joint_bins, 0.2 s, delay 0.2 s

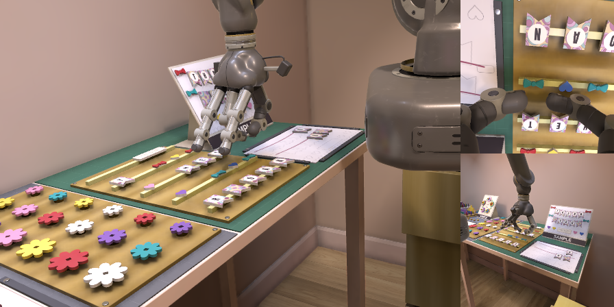R joints 38 22 7 129 -11 35 -111, 405 -210 58, 0 3 -100, 31 95 3, 20, tips 0 -23 158, 30 124 157, 0 20 160, -30 125 156. Torso joints 715. Camera 151 700 321, 29 -91 -30, -96 -28 -9

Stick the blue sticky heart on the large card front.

122 133 127 127 127 123 137 33 128 128 128 128 128 128 128 128 128 128 128 128 128
